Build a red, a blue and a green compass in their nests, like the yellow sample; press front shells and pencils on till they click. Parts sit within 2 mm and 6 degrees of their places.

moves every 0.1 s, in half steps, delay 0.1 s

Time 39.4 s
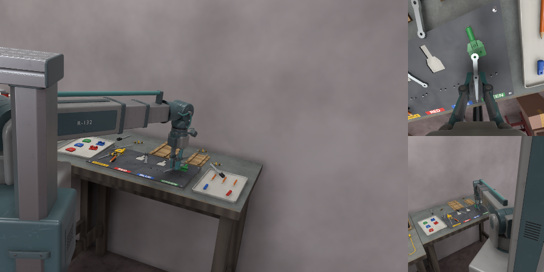C517 R490632575500600500582500443010e475573555

R502506499500492500500
hold
hold
R500500500
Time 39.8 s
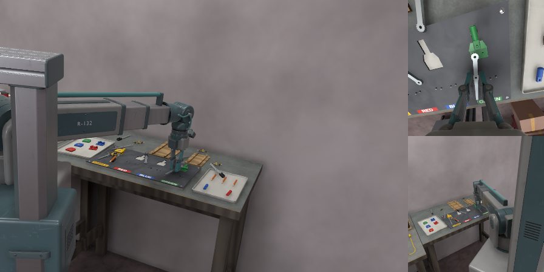C517 R491633575500600500586500450010e475574555

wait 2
R500504500
R500506500503498501500
R500508500
R502508499
R502508499500500500500
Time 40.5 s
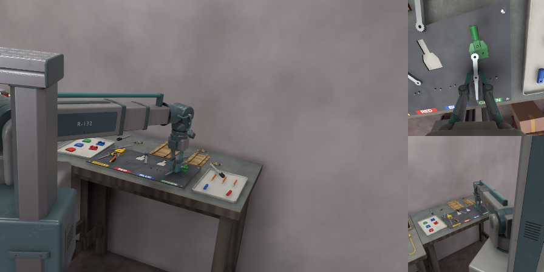C517 R491634575499600501587501450010e475575555

R500508500
R500508500
R500508500
hold
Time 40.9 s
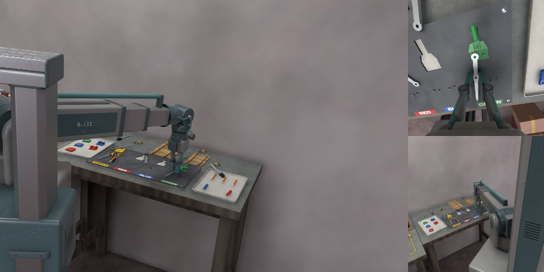C517 R491635575499600501587501450010e475576555

hold
R500502500500500500508
R500500500
hold
hold
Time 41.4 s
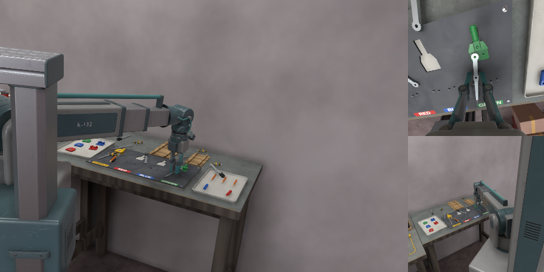C517 R491635575500600501587501450011e475576555

hold
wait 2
R500492500
R497484502
R482470513
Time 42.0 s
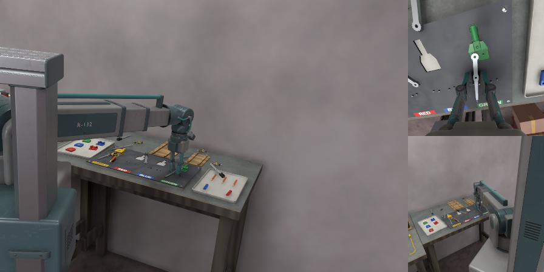C517 R491635575500600501587501450019e475576555

R460462527500498500527
R430468547500494500500
R405482564500492500500
R390494573500490500500
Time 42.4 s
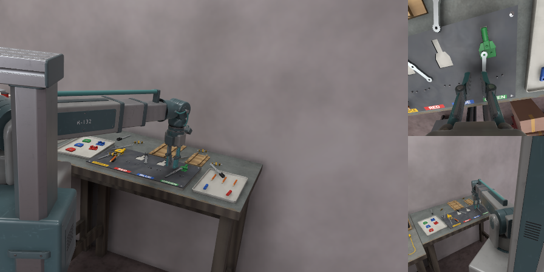C517 R485630578500600501587501451023e470571558

R384500579500490500500
R384500579500490500500
R382500580500490500500
R384500579500490500500
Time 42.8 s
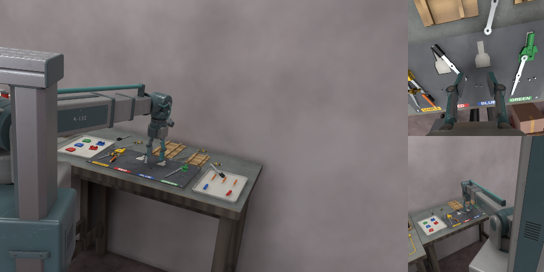C517 R466629591500600501590500457045e454571569

R382500580500492500500
R384500579501492502500
R381500578501492502500
R383500577501490502500
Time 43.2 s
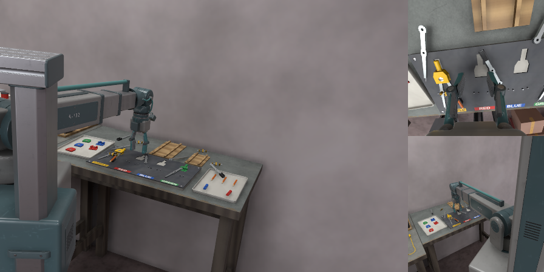C517 R446629605501600500592500461046e437571581

R384500579500490500500
R384500579500490500500
R384500579500490500500
R386502575501490502500
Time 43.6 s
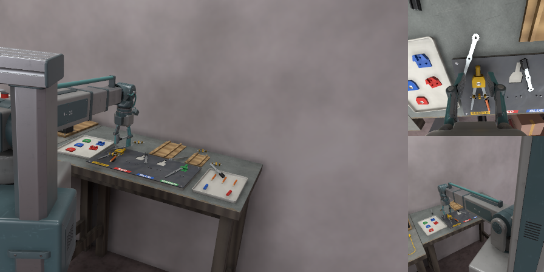C517 R426629618501600500594499467045e421571594

R391502572501492502500
R407510563501492502500
R425518550
R452526532500496500500
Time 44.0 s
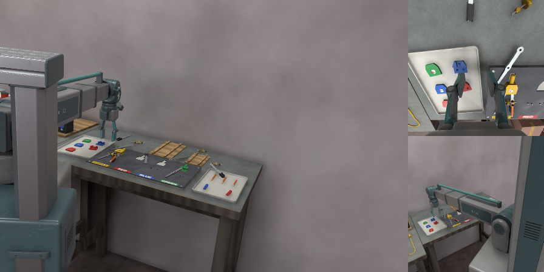C517 R408630631500600500596500472046e405571606

R473528518
R491522508
R497514502
hold
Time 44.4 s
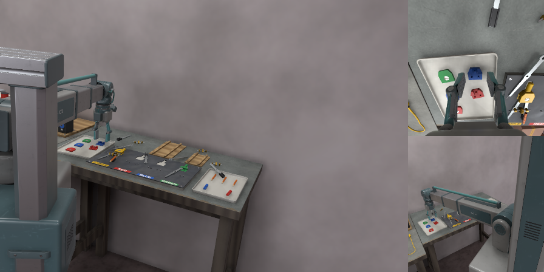C517 R401634635501600500596499473046e400575610

hold
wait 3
R500506500
R497512499
R497514499
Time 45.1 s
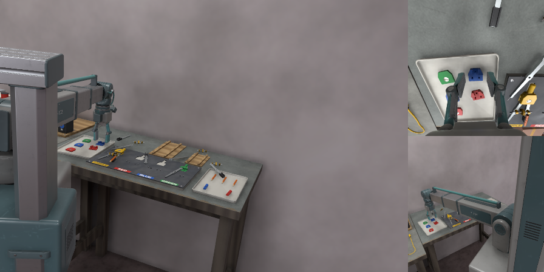C517 R401635635500600500596500473046e399576610

R497514499
hold
hold
hold
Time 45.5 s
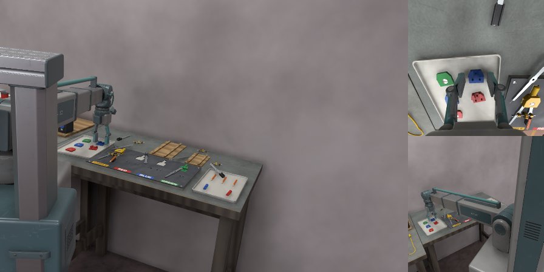C517 R401637635500600500596500473046e399578610

R500500500498500501484
hold
hold
hold
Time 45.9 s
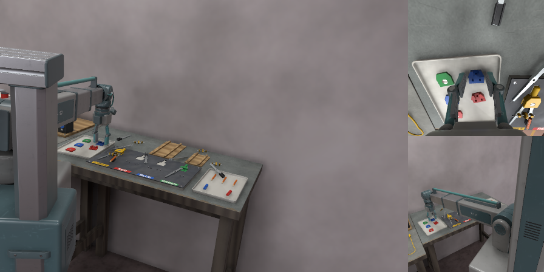C517 R401637635500600500596500473037e399578610

hold
hold
R500500500500500500495
hold
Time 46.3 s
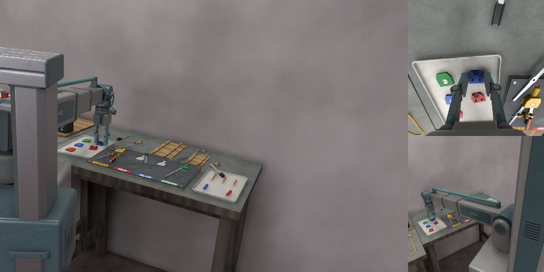C517 R401637635500600499596500473033e399578610

hold
R500494500
R502484499
R512466493
R526450485
R556452470
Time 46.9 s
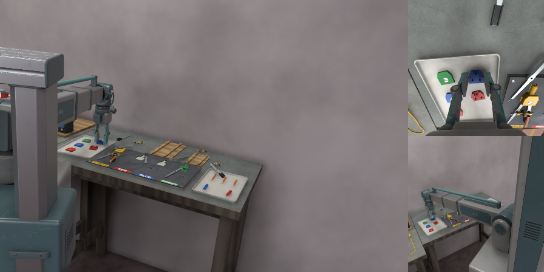C517 R401635635500600500596500473033e400576610

R582464455500502500500
R603480443
R612490438500504500500
R614496437
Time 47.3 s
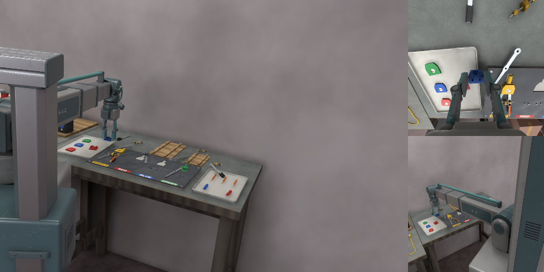C517 R413628628500600500596500473033e410570603

R615500438
R616500437499502498500
R616500437
R615500436500504500500
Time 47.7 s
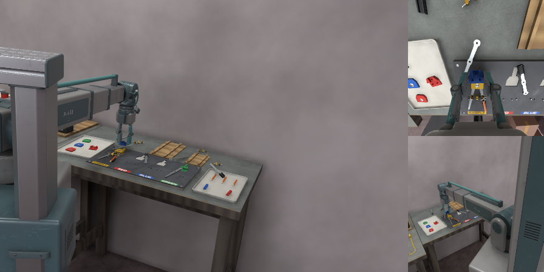C517 R433628617500600500596500471033e427570593

R614500437
R614500437502504499500
R614500437
R608502440499502498500
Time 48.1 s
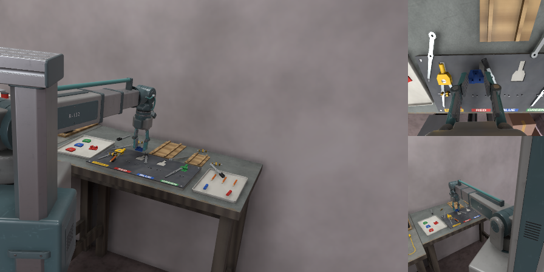C517 R452628607499600500595501469033e443570583

R601506444499502498500
R584516454
R567524464499502498500
R543528478
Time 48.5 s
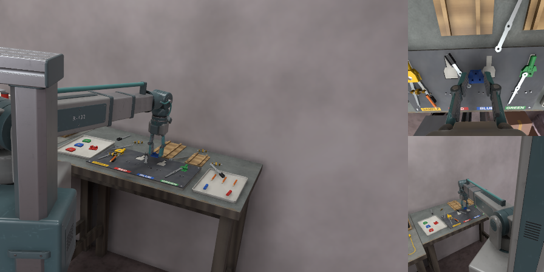C517 R470629597500600500595500468033e458570575

R522526490
R507520496
R502512499
hold
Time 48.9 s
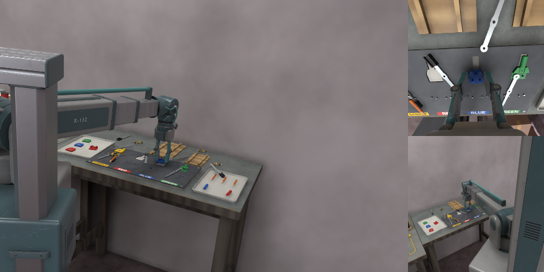C517 R475633594500600500595500468033e462574573

hold
hold
R500500500
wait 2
R500502500
R500506500500502500500
R500508500
R500508500
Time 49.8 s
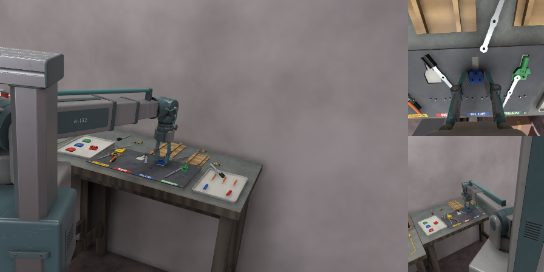C517 R475634594500600500595500468033e462575573

R500508500
R500508500
hold
hold
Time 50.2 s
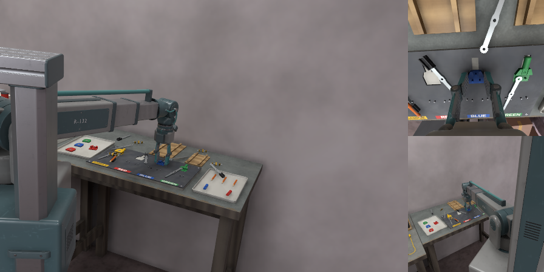C517 R475635594500600500594500467033e462576573

R500500500500500500510
R500500500500500500508
hold
hold
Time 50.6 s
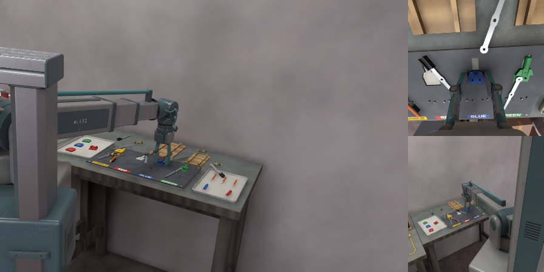C517 R475636594500600500594500467041e462576573

hold
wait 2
R500492500
R503484498
R519476485
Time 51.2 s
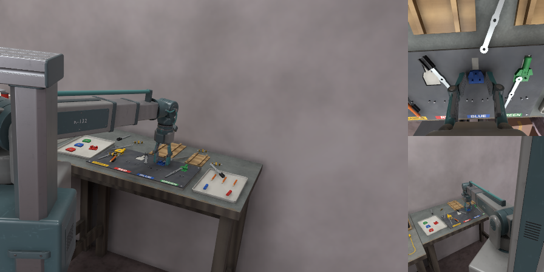C517 R475635594500600500594500467041e462576573

R541472467500500500480
R569478444500498500500
R589488426
R602498416
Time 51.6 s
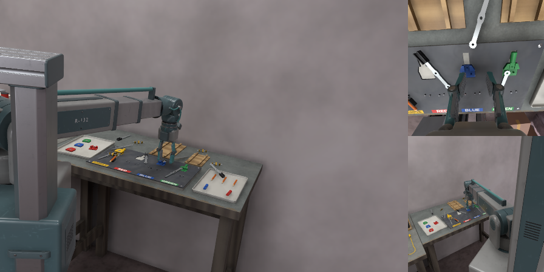C517 R481631589500600500594500467041e467572569

R607500413500498500500
R608500412500496500500
R608500412
R605500414
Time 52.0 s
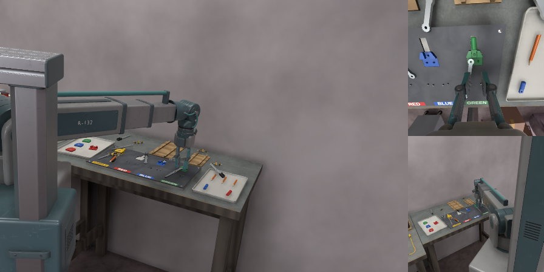C517 R499631575500600500595500469021e482572556

R598500418499498498500
R586504429
R572506440499498498500
R550514459
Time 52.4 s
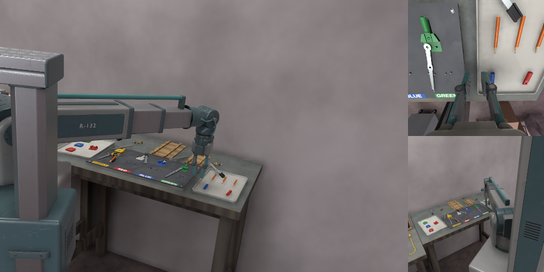C517 R516631561500600500595500470021e497572544

R530518476
R513516490
R505510497
hold
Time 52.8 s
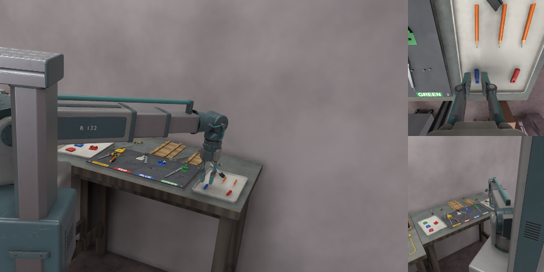C517 R522633555500600500596500471021e503574540

hold
hold
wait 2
R499508498
R499516498
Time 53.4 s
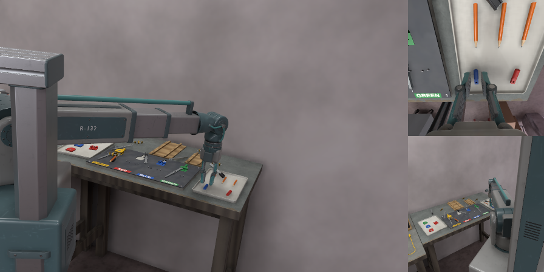C517 R523634555500600500596500470021e503575540

R499522498
R500520500
hold
R500506500
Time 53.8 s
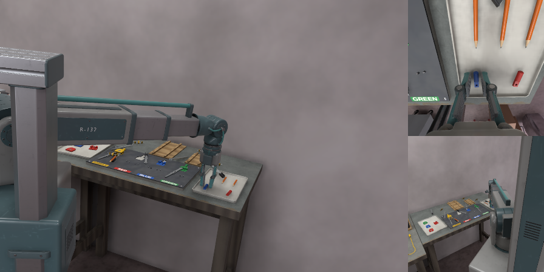C517 R523637555500600500596500470021e503577540

hold
R500500500500498500487
hold
hold
hold
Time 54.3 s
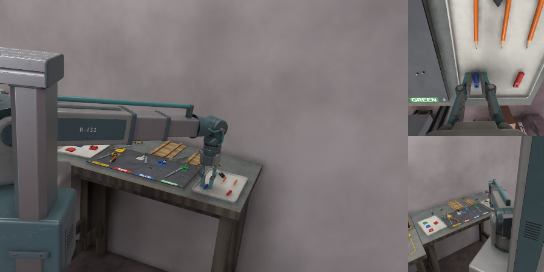C517 R523637555500600500596500471015e503578540

hold
hold
R500500500500500500497
hold
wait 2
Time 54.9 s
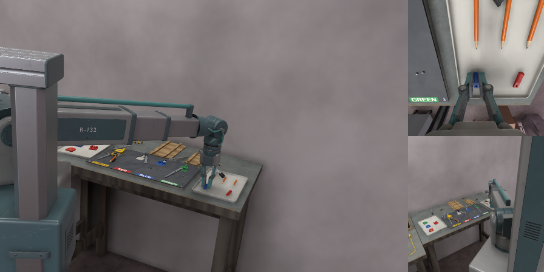C517 R523637555500600500596500471010e503578540

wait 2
R500494500
R498484501
R491466508
R480452521
R457454546500502500500
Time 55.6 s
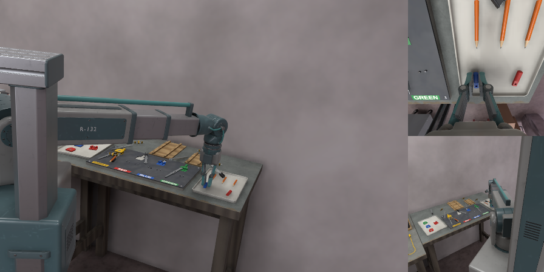C517 R522635555500600500596500471010e502576540

R433468569
R416486586
R408494592500502500500
R406498593
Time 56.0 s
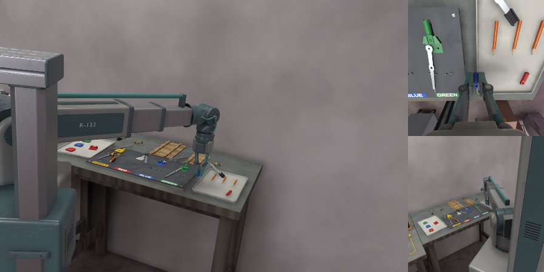C517 R513629565500600500596500470010e494571548

R406500593501502502500
R409500594501502502500
R409500594
R411500590500502500500
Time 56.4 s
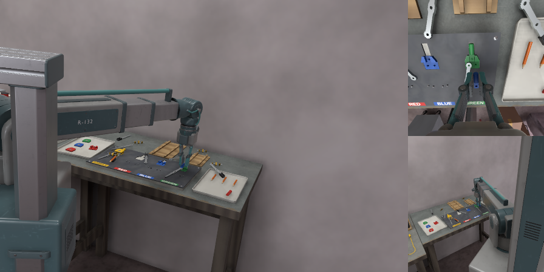C517 R497629581500600500595500469010e481571562

R416502583500502500500
R428508572
R442516556501502502500
R464522537
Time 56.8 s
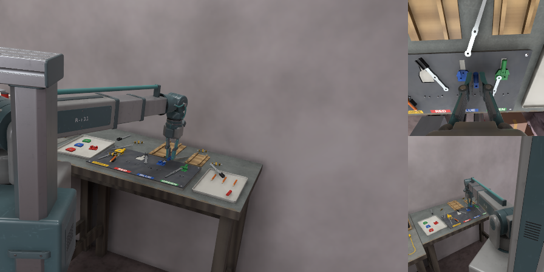C517 R483629596501600499595499468010e469571575

R481524520
R493518508
R497512502
hold
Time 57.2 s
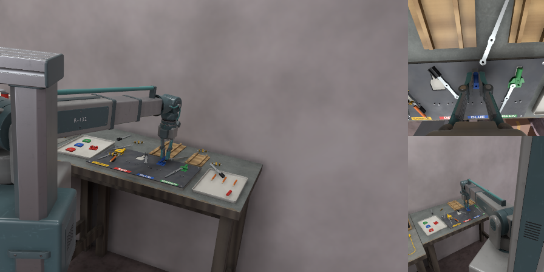C517 R478633601500600500595500468010e465574579

hold
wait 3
R502502499
R502506499503500501500
R500508500
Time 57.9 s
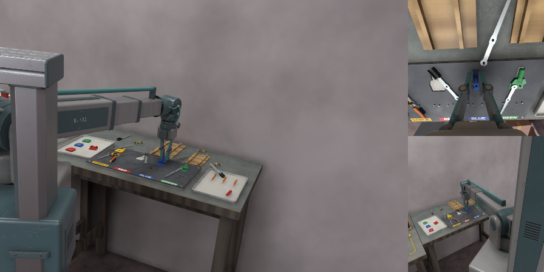C517 R478633601500600500595500468010e465575579

R500508500
R501508502
R501508502
R500506500
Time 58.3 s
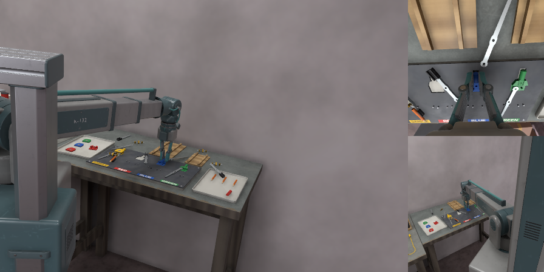C517 R478635601499600501595501468010e465576579

R500506500
hold
hold
R500500500500500500508
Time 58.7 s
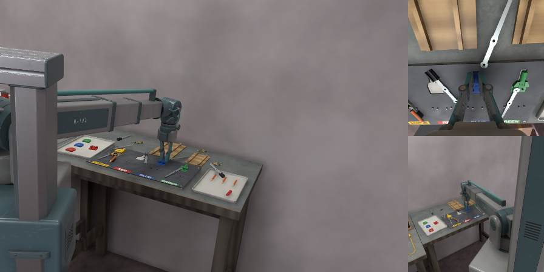C517 R478636601500600501595501468010e465576579

hold
hold
hold
hold
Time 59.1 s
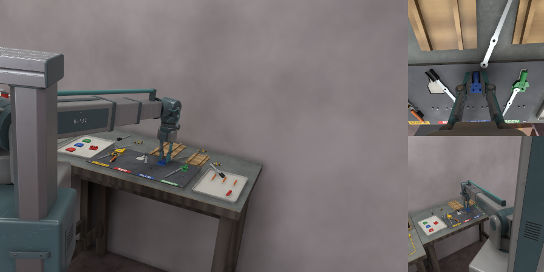C517 R478635601500600501595501468018e465576579

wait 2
R500492500
R503484501500498500500
R505476504500482500500
R508476507500462500500
R512480514500440500500
